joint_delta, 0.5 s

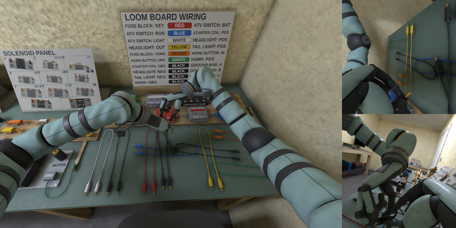R joints 58 20 -25 67 143 -115 0, 458 -7 150, -55 30 -78, 3 94 34, 13, tips 13 22 104, 13 57 105, 5 37 63. L joints 56 43 -51 114 92 -64 -38, 439 1 116, 50 -23 -83, 42 91 0, 1, tips 14 -29 91, 16 -47 93, 5 -38 53. Torso joints 278. Base. Head -3 43. Camera 123 -4 545, 67 -4 -74, -5 -100 1

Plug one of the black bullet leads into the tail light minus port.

R478480514508477493491499t500500500i499500500m500499500 L501500500500501500500499t503479486i504519485m500500500 B500500500
